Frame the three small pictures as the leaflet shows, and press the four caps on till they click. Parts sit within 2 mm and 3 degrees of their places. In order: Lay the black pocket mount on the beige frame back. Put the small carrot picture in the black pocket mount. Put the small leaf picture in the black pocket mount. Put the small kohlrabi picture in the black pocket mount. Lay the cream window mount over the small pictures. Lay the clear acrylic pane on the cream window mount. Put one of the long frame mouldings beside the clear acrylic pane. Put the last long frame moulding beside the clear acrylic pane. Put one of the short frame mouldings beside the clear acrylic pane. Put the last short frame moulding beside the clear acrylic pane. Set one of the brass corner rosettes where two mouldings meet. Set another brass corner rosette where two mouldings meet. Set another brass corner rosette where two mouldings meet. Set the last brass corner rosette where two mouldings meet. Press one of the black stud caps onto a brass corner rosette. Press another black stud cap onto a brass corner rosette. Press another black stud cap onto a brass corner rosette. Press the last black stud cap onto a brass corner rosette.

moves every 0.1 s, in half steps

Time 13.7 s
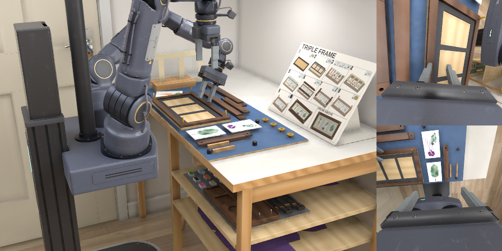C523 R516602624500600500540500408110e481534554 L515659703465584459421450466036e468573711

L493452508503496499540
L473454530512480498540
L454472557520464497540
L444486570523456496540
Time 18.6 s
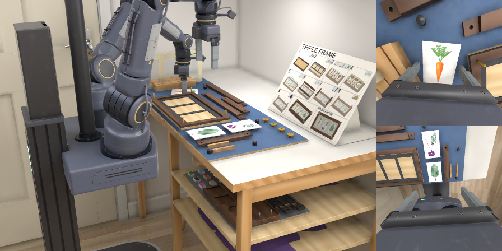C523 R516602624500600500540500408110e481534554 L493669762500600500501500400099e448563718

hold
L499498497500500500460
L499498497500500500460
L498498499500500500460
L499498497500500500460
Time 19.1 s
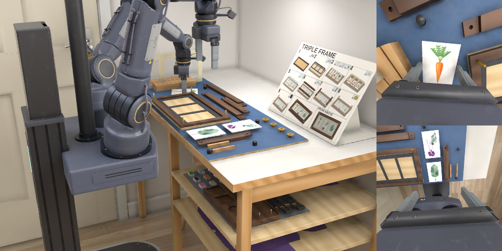C523 R516602624500600500540500408110e481534554 L493669762500600500501500400084e448563718

L499498497500500500490
L499498497500500500490
L500498500500500500490
hold
L499498497
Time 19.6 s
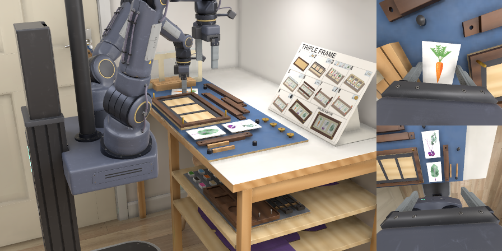C523 R516602624500600500540500408110e481534554 L493669762500600500501500400084e448564718

hold
hold
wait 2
L499476497
L499448497
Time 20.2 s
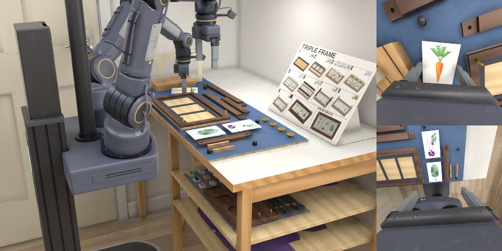C523 R516602624500600500540500408110e481534554 L493665762500600500501500400084e447563717

L499420493502498501500
L497414481500496500500
L493440448500486500500
L488476411500478500500
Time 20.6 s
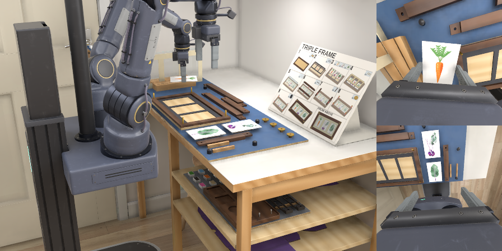C523 R516602624500600500540500408110e481534554 L492652754500600500509500400084e442554711

L489496394500474500500
L487502393500472500500
L487504392497472501500
L488506396497472501500
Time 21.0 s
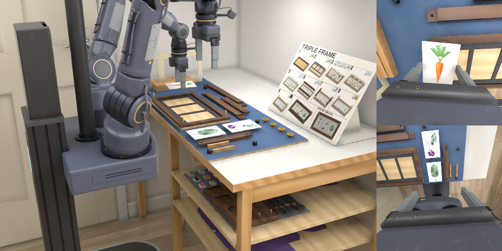C523 R516602624500600500540500408110e481534555 L489652731500600500529500404084e438545700

L490508412500478500500
L492514430500482500500
L494526457
L496538483498496499500
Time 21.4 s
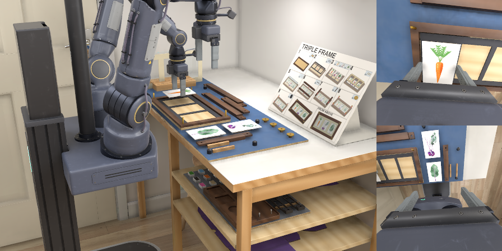C523 R516602624500600500540500408110e481534555 L488657718500600500539500408084e437542696

L497540497
L498534499500500500500
L500520500
hold
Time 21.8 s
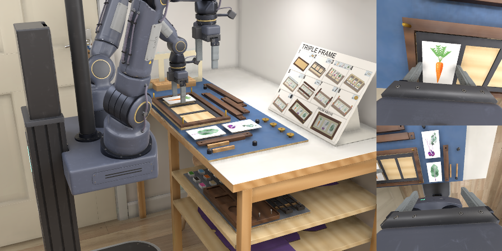C523 R516602624500600500540500408110e481534555 L488663719500600500540500408084e442545698

hold
hold
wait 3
L497506497
L495510496
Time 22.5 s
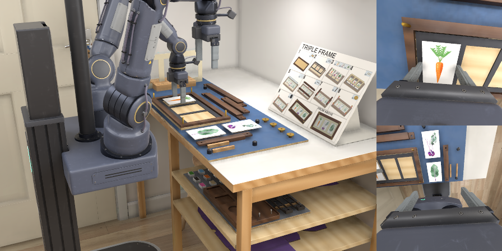C523 R516602624500600500540500408110e481534554 L488664718500600500540500408084e442545698

L494508498
hold
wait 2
L499498497500500500510
L499498497500500500508
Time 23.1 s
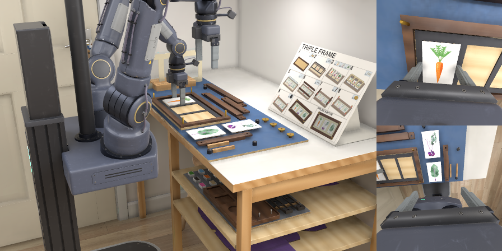C523 R516602624500600500540500408110e481534554 L487665718500600500540500408084e443545699

hold
hold
hold
hold
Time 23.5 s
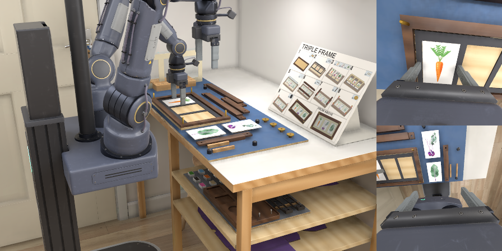C523 R516602624500600500540500408110e481534554 L487665718500600500540500408092e443545699

hold
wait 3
R497522501500500500489 L498474499
R496550505 L497448501500500500460
R496578509 L497422512501500498460
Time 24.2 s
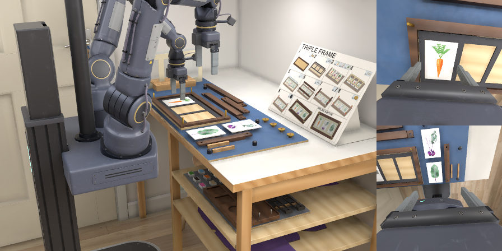C523 R516609625500600500540500408110e482534556 L487658719500600500540500408092e439543697

R496598511 L496408526501500496460
R495604513 L491420555502500494500
R495604513 L485440580503500493460
R497604514 L484452595503500493460
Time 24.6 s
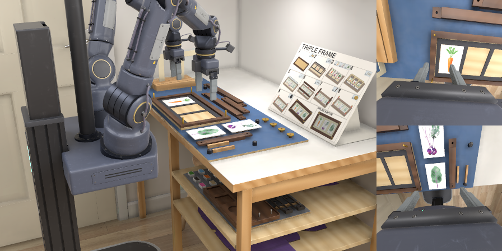C523 R515633628499600499540500408099e488536564 L485642732505600502540499408052e429540695

R497602512 L485456597505500493471
R496598509 L483456601506500491500
R497582507 L484456599506500491500
R497562503 L483456597506500491500
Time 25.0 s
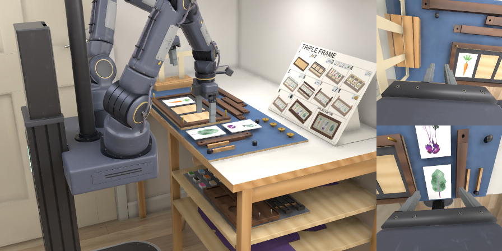C523 R515653630500600499540500408099e496540575 L482632755511599505540500408023e427541698

R498544499 L485456597504500491500
R499522497 L485454597504500491500
L484454599506500491500
L484458593506500491500
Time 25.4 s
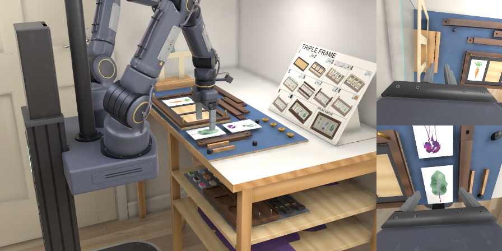C523 R515657630500600500540500408099e498542579 L479623777518598507539500408023e429546705

L486462583506500491500
L489470560505500493500
L492478542
R499500497 L496488520
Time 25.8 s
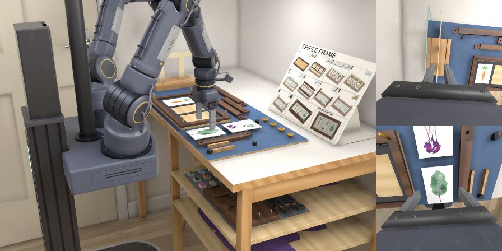C523 R515657630500600500540500408099e498541579 L477617789522597509539500408023e431552712

L498494506501498498500
hold
L499496497
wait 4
R499498497 L500498496
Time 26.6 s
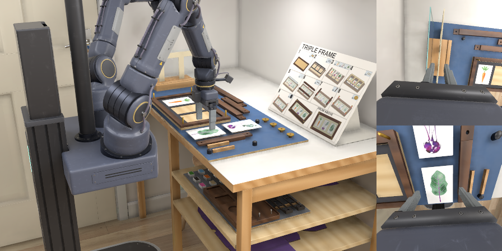C523 R515657630500600500540500408099e498542579 L477617790522597510540500408023e431552713

R498498495
hold
R499498497
hold
hold
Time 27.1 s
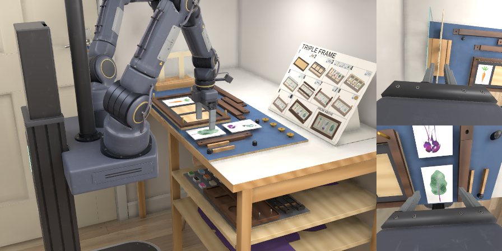C523 R515657630500600500540500408099e498541579 L477617789522597510540500408023e431552713

R500504500
R500508500
R500514500
R501518498
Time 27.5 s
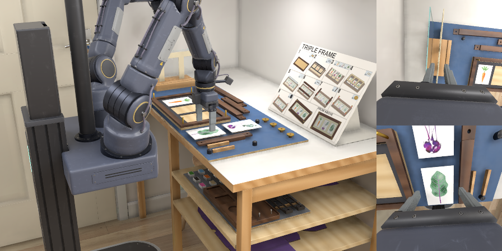C523 R515659630500600500540500408099e498542580 L477617789522597510540500408023e431552713

R499522497
R499522497
R499522497
R499520497
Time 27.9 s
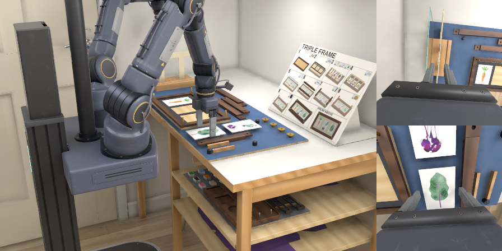C523 R515664630500600500540500408099e500544584 L477617789522597510540500408023e431552713

R499512497
hold
hold
R499498497501500498460
R499500497501500498460
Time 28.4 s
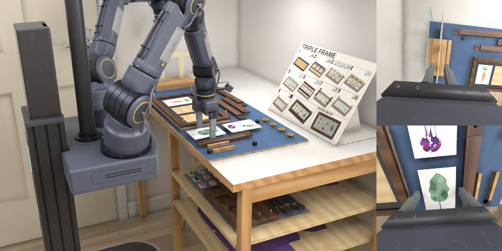C523 R515665630500600500540500408099e501545585 L477617789522597510540500408023e431552713

R499500497500500500460
hold
R499498497500500500460
R499498497500500500490
R499498497500500500490
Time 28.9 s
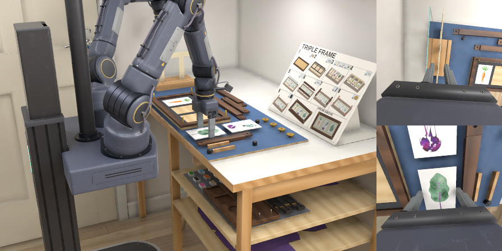C523 R515666630500600500540500408084e501545585 L477617789522597510540500408023e431552713

R498500499502500501490
hold
hold
hold
hold
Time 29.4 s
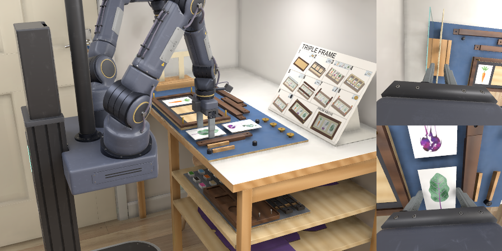C523 R515666630500600500540500408084e501545585 L477617789522597510540500408023e431552713

R499478497
R500454500
R498434510
R492428525
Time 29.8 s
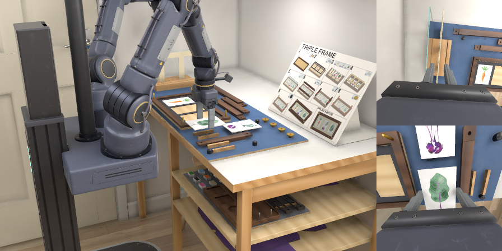C523 R515655632500600500540500408084e498542580 L477617789522597510540500408023e431552713

R488454556
R485486585
R485504597
R483506597
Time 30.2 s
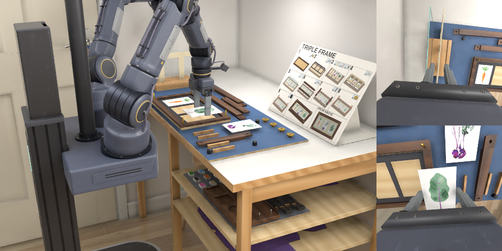C523 R512652651500600500540500408084e497544589 L477617790522597510540500408023e431552713

R484504595
R485506591
R487510575
R489518554
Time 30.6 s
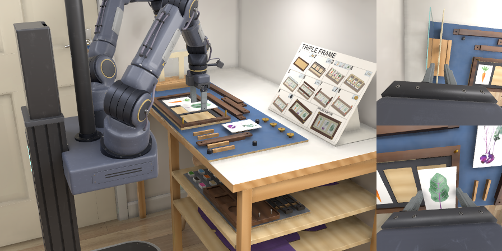C523 R509654669500600500540500408084e496550604 L477617790522597510540500408023e431552713

R494528530
R499536508
R499538497
R499532497
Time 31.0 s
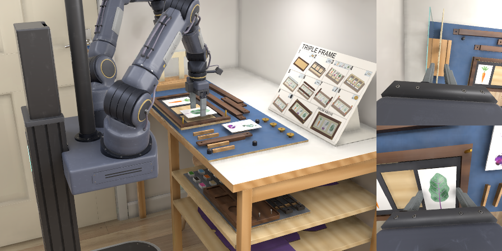C523 R508662672500600500540500408084e497555610 L477617789522597510540500408023e431552713

R499518497
hold
hold
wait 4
R498504499
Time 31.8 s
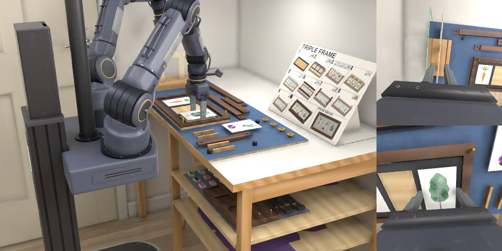C523 R508664672500600500540500408084e497556611 L477617789522597510540500408023e431552713

R496510500
hold
R499502497
hold
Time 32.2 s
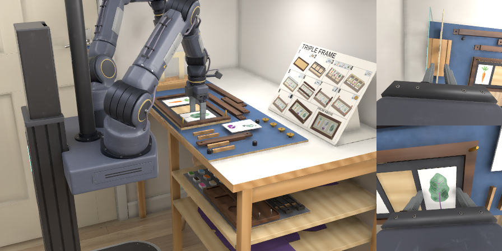C523 R508665672500600500540500408084e498556612 L477617789522597510540500408023e431552713

hold
R499498497500502500510
R499498497500502500508
hold
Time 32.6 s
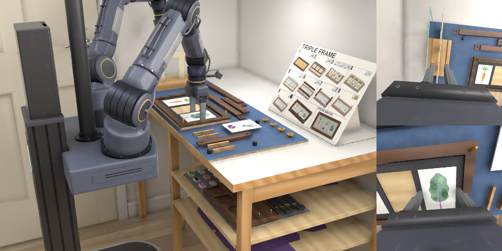C523 R508665672500600500539500408092e497556612 L477617789522597510540500408023e431552713

hold
hold
hold
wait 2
R499476497
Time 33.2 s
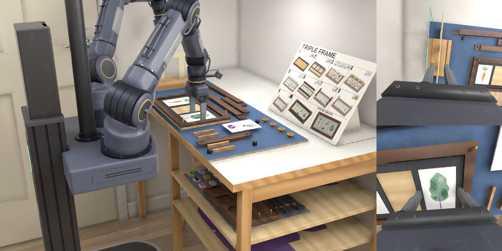C523 R508665672500600500539500408092e497556612 L477617790522597510540500408023e431552713

R501452496500500500507e500484478
R516432487e503476465
R535432473e507474455
R558452457e519482454
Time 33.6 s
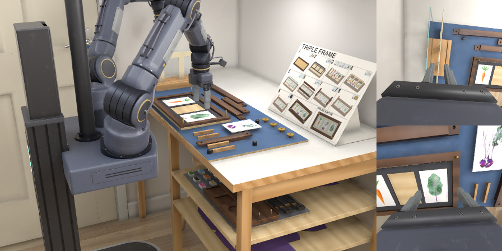C523 R513651668500600500539500408097e498551604 L477617789522597510540500408023e431552713

R576482444e530496456
R585498437
R585500437
R587498438
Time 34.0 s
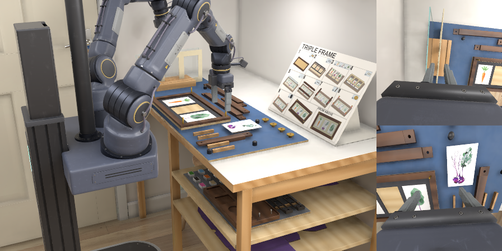C523 R530650657500600500539500408099e505551594 L477617789522597510540500408023e431552713

R582500440
R574508445
R564516454
R535526473
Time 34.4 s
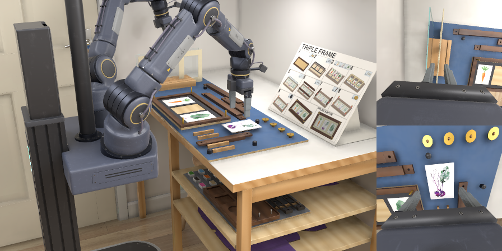C523 R547653645499600500539500408099e511553588 L477617789522597510540500408023e431552713

R513530488
R501520496
R499508497
R498500499501500498500
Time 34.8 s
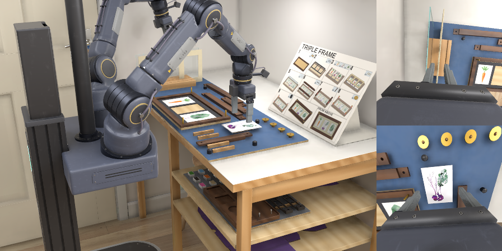C523 R548657644500600500539500408099e513555589 L477617790522597510540500408023e431552713

hold
R499498497
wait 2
R498502499
R499508502500498500500
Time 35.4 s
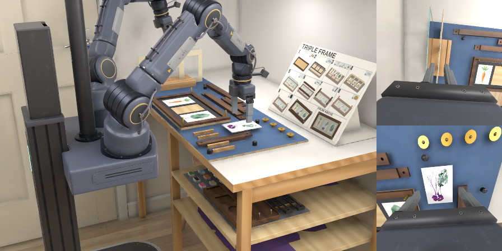C523 R548657644500600500539500408099e512555589 L477617789522597510540500408023e431552713

R499514502
R500518500
R499520497
R499522497
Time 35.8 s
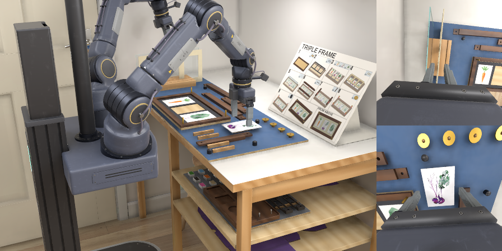C523 R548661645500600500540500408099e514557591 L477617789522597510540500408023e431552713

R499522497
R499522497
hold
R499504497
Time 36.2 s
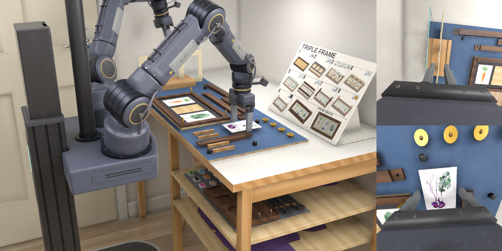C523 R548666645500600500540500408099e515559592 L477617789522597510540500408023e431552713

hold
R499498497500500500460
R499498497500500500460
R499498497500500500460
R499498497500500500460
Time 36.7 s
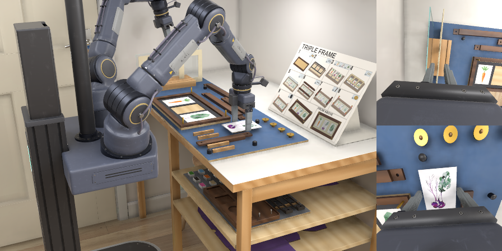C523 R548666645500600500540500408084e515559592 L477617789522597510540500408023e431552713

R499498497500500500460
R499498497500500500490
R499498497500500500490
R501498498500500500490
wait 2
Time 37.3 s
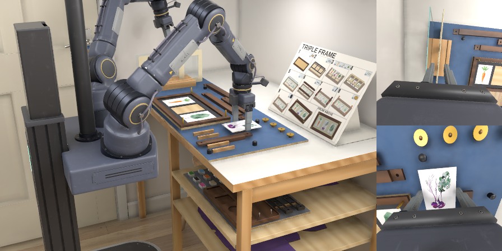C523 R548665645500600499540500408084e515559592 L477617789522597510540500408023e431552713

hold
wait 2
R499476497
R496450500
R486432509
